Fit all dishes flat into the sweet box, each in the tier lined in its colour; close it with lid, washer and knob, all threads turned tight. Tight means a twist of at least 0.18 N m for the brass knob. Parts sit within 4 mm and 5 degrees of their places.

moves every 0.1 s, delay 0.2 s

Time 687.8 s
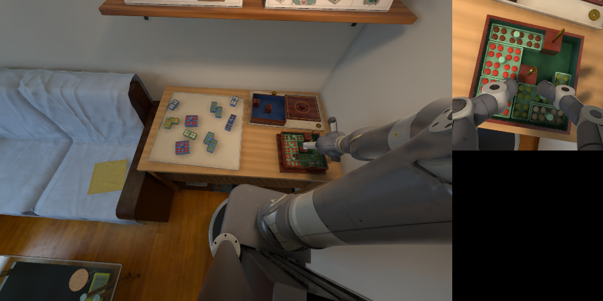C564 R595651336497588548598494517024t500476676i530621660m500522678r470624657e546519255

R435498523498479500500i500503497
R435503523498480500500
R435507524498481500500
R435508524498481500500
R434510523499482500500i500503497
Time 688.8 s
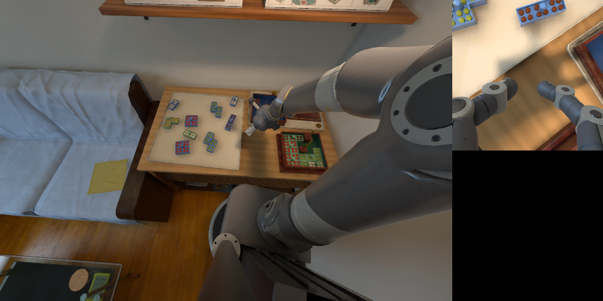C564 R525654360473592529564495577024t500475676i530619662m500522678r470624657e550521273

R441511521499489500500i500503497e496514543
R442511520500490499500i500503497e487515541
R440512520500491499500e480518539
R437513521499491499500i500505496e473521539
R435513522499492498500i500506495e467523538
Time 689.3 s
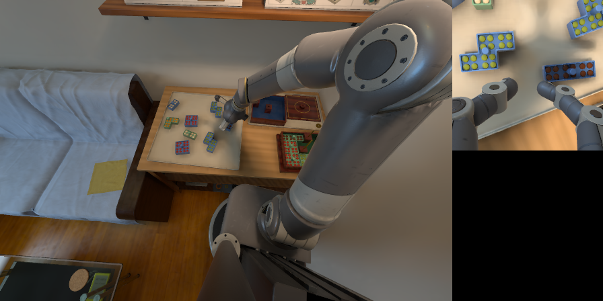C564 R492660371471593521546495589024t500475676i530616665m500522678r470624657e546529295

R436513523500493498500
R436513522500493498500i500505496
R436513522500494498500i500505496
R435512522500495498500i500505496
R435512522500496499500i500503497
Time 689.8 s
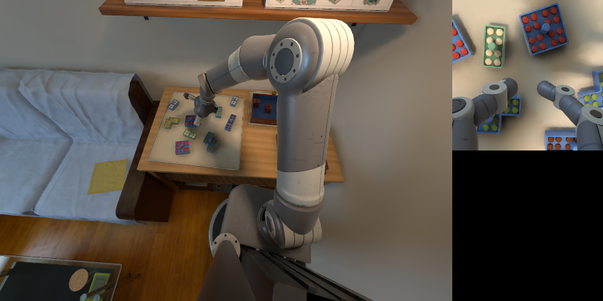C564 R457667383472595514532496595024t500475676i530620661m500522678r470624657e525544314

R438511522501497499500
R441511521501498498500i500502498
R445510518
R452510516500499499500
R466508512
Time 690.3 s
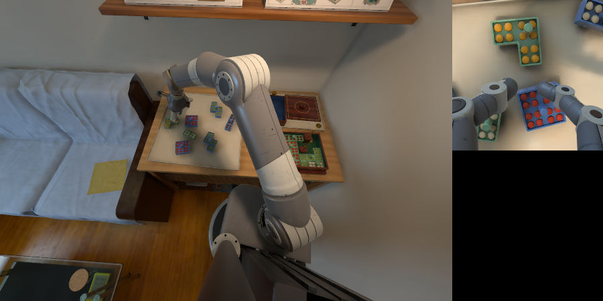C564 R423673394476596511526495596024t500475676i530624657m500522678r470624657e501567323

R481506508
R492503504
hold
hold
hold
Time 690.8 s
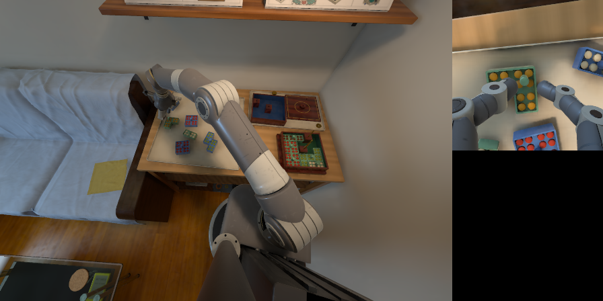C564 R409677398477597511525495597024t500475676i530624657m500522678r470624657e492579325

R500502500
R500506500
R500512499
R500515499t500503500m500497500
R500513499t500504500m500496500
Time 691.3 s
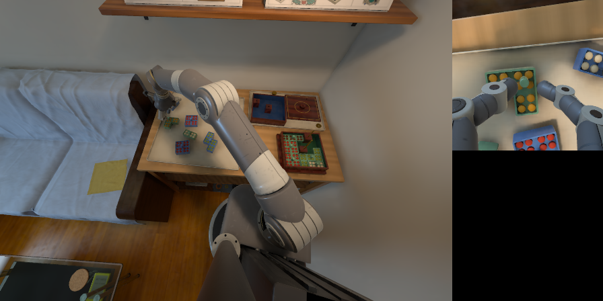C564 R409679398476596511526495597024t500475676i530625657m500522678r470624657e492580325

R500508500
R500504500t500504500m500496500
Rt500504500m500496500
Rt500504500m500496500
Rt500504500m500496500
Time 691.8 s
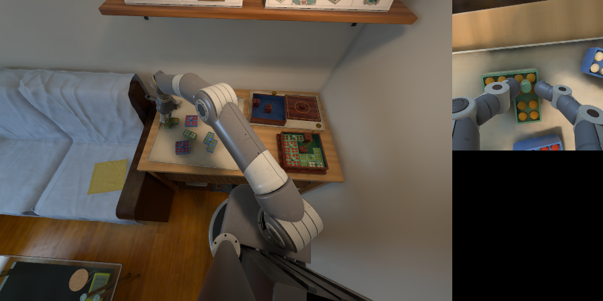C564 R409684398476596511526495597015t500480675i530625657m500518678r470624657e492582326

Rt500501500m500501500
Rt500507497i500497502m500488495r500497503
R501499500t500515493i500493506m500476488r500495505
R501492500t500521490i500493506m500467482r500493506
R503484500i500492506m500468484r500492506
R511479497500502500500t500518492i500492506m500472486r500492506
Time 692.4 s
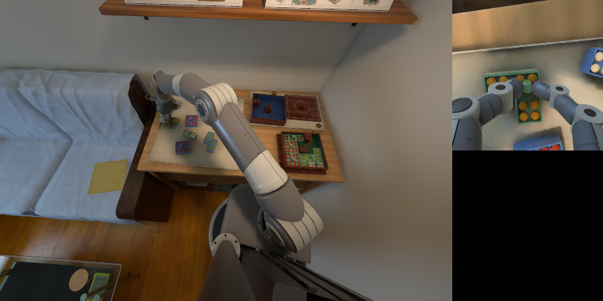C564 R410683398476597511526495597008t500483675i530620660m500514677r470622660e492581325

R522477495500505500500t500513495i500492506m500479491r500492506
R537478491500508500500i500492505r500492505
R549480487500510500500t500517492i500492505m500474487r500492505
R559482485500512500500t500519491i500492505m500471485r500492505e536452483
R564483484500513500500t500520491i500492505m500469484r500492505
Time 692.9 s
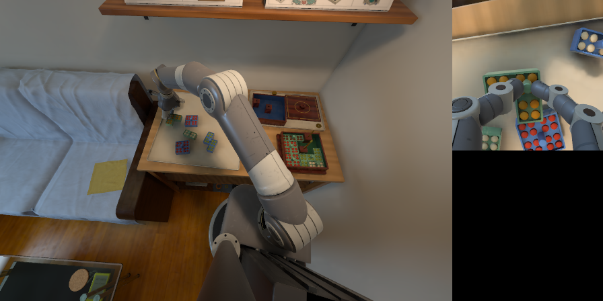C564 R422673395477596514534495594008t500483675i530608669m500514677r470609669e503562320

R566485484499513499500i500492504r500492505
R566485484499514499500i500495502r500495503
R566485484499514499500
R567485484499514499500i500497501
R567486485499514499500
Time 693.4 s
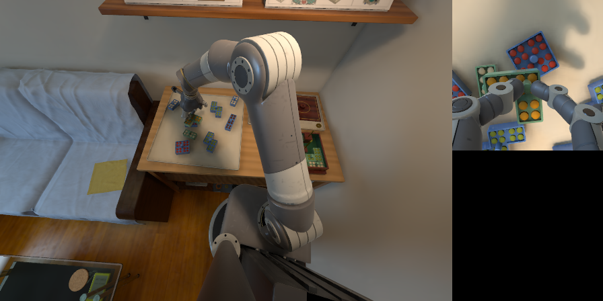C564 R457664387481596520557494582007t500483675i530598675m500514677r470599675e521539307

R566487485499514499500
R566486485499514499500
R566486484499514500500
R567486484499514500500
R566486485499514499500
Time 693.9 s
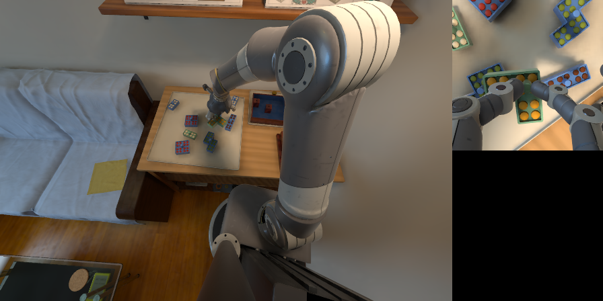C564 R494656379487596524577495564007t500483675i530595676m500514677r470599675e535527290

R565486485499513499500
R566486485499513499500
R567487485499514499500
R566487485499514499500
R565487485499514499500
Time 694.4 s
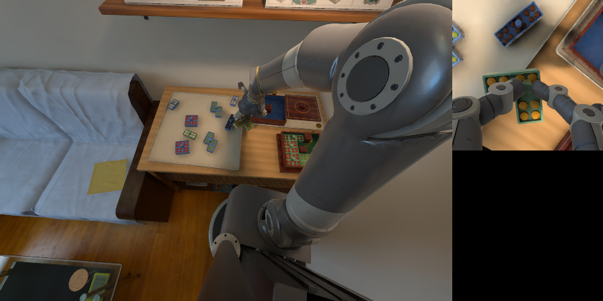C564 R530649370493596526591495542007t500483675i530595676m500514677r470599675e544521273

R566487485499514500500
R567488485499514500500
R566488485500514499500
R566489485500514499500
R566491485499514499500
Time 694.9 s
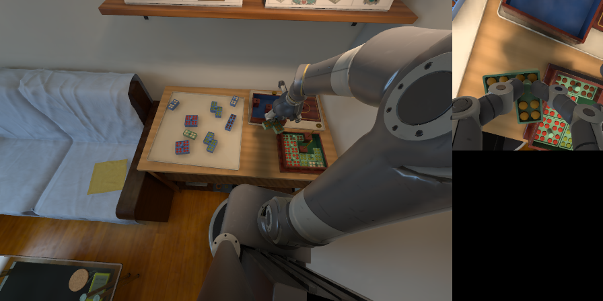C564 R566642362500596527599496516007t500483675i530595676m500514677r470599675e548519263

R566495486499514499500
R564498486500513499500
R557504487500512499500
R547512490500510499500
R530523494499506499500
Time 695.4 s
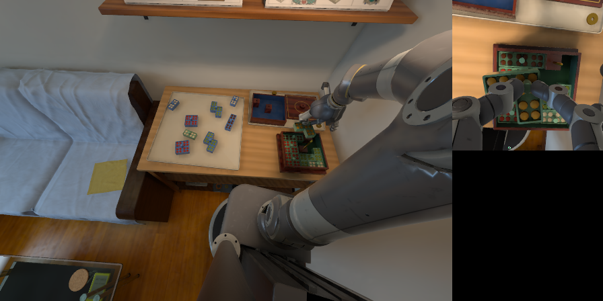C564 R602639353507596526599495491007t500483675i530595676m500514677r470599675e552520267

R515532497500503499500
R505538499
R501540500
R500536499
R499528500
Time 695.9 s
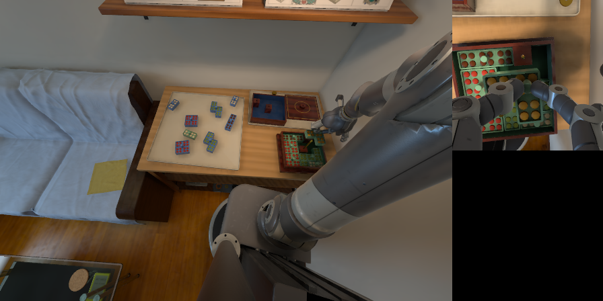C564 R614655351509596525598495483007t500483675i530595676m500514677r470599675e559524279

R498515500500500500500
R499505500
hold
hold
hold
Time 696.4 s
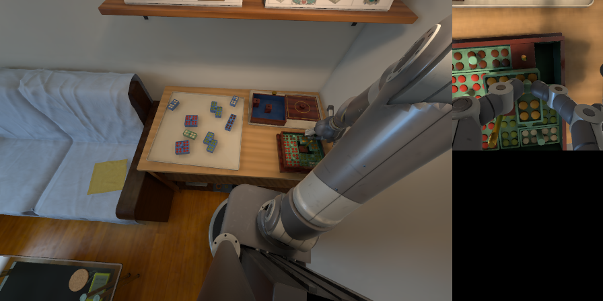C564 R614665351509596525598495483007t500483675i530595676m500514677r470599675e562526284

hold
R499499500
R499499501
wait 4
R500500499499501501500
R500500499498502502500
R500502499
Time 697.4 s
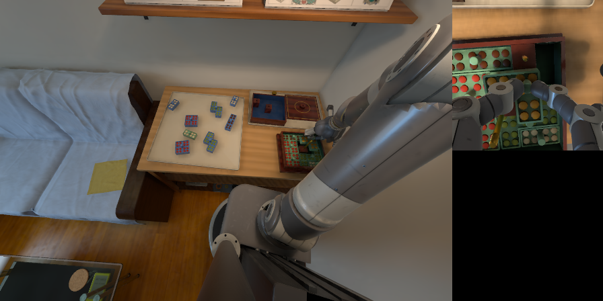C564 R613665351509597524598495482007t500483675i530595676m500514677r470599675e562526284

R500507499
R500512499
R500516500
R500518500
R500518499
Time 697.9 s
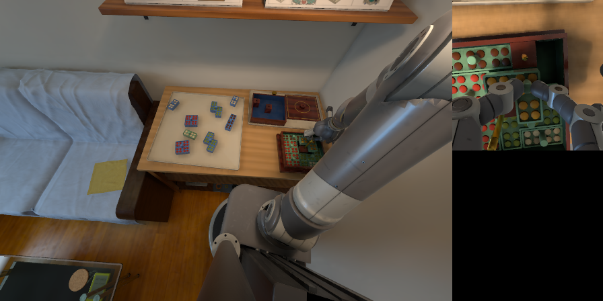C564 R613669351508597523598496481007t500483675i530595676m500514677r470599675e564528288

R500516499
R500511500
R500506500
R500502500
hold
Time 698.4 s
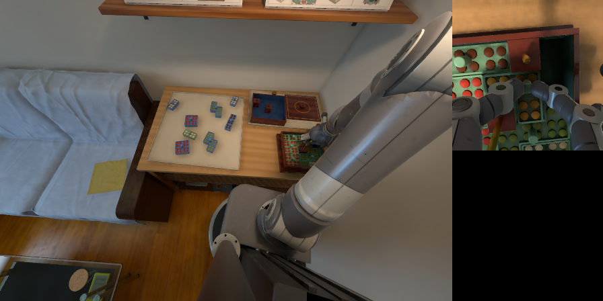C564 R613677351508597523598496481007t500483675i530595676m500514677r470599675e568530292

hold
Rt500511496m500484494
Rt500500499m500499500
Rt500498500m500501500
Rt500497500m500502500
Rm500501499
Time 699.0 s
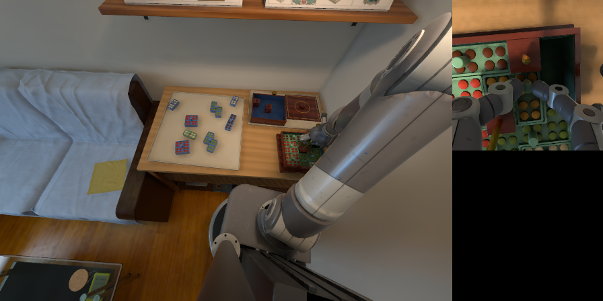C564 R613678351508597523598496481011t500481675i530595676m500515678r470599675e569531292

hold
R500495500t500496500i500508496m500504500r500507496
R500487500t500496500i500516491m500505500r500514491
R499477500i500517490m500505501r500515490
R497468501i500516490r500515490
R488463502499500501500t500499501i500512491r500513490
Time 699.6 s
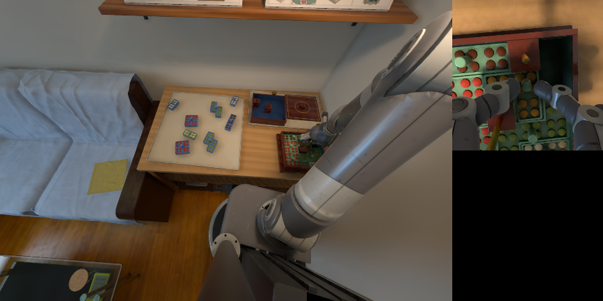C564 R613674351508597523598496481020t500477675i530605671m500520677r470607670e565528289

R474460503498500501500i500510492m500501500r500510492
R458462506i500508494
R444467508497500500500r500505496
R436475509496499500500r500505496
R433485509496499501500r500503497
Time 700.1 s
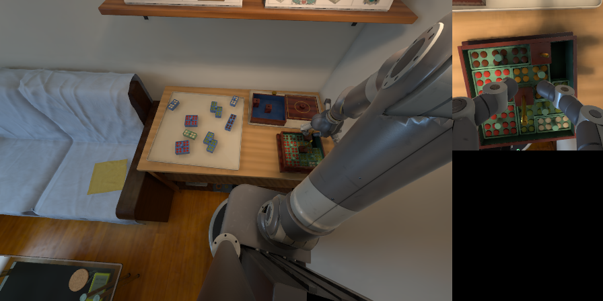C564 R599653353508597522598496481023t500476676i530624658m500522678r470621660e552521273

R432494509497500501500
R431501510497499501500r500502498
R431507510497499501500
R432510509497499501500
R432512509497499501500
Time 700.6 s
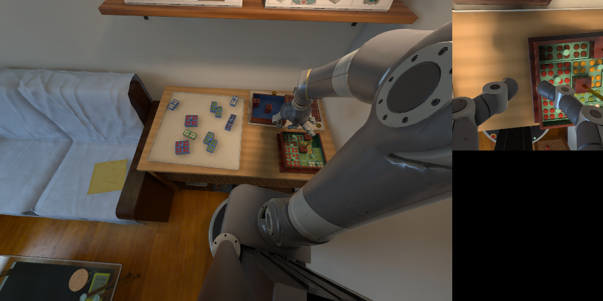C564 R563648357508598516598495482023t500476676i530624657m500522678r470622659e545520270

R431514509497499501500
R432516509497499501500
R433516509
R433516509498500501500
R432516509497500501500
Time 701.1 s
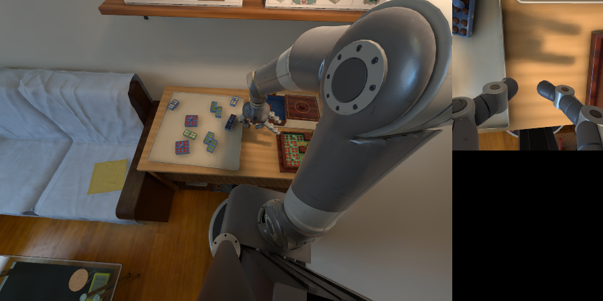C564 R525656362507599510598494483023t500476676i530624657m500522678r470623658e535524282

R433516509497499502500e476516529
R434516509498499502500e474518528
R434516509498499501500e470522527
R433516510498499501500
R433516510498500501500
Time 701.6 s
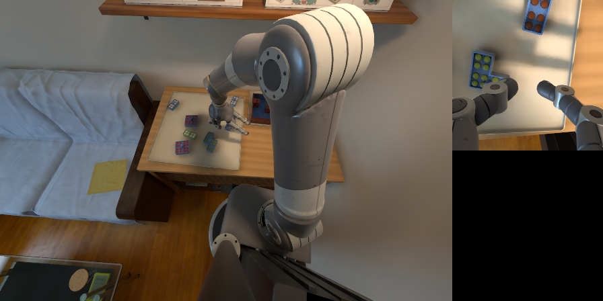C564 R488665366506600505599494484023t500476676i530624657m500522678r470623658e519535298

R434515509498500501500
R439514508498499501500
R449513507
R464511506499500501500
R480508503
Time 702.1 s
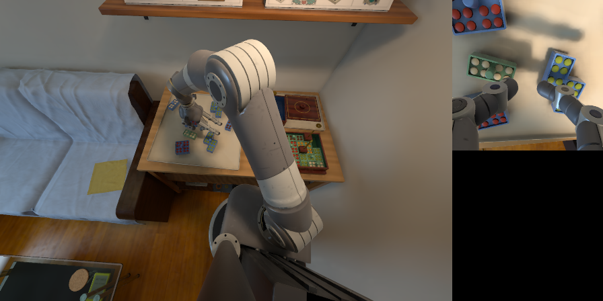C564 R453673371507600500599493485023t500476676i530624657m500522678r470623658e500551309

R493505502
R499501501
hold
hold
hold
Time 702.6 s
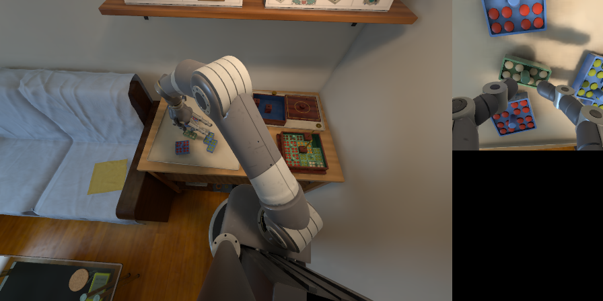C564 R445677372506600499599494485023t500476676i530624657m500522678r470623658e497555311

hold
R501499499
hold
hold
hold
R500503500
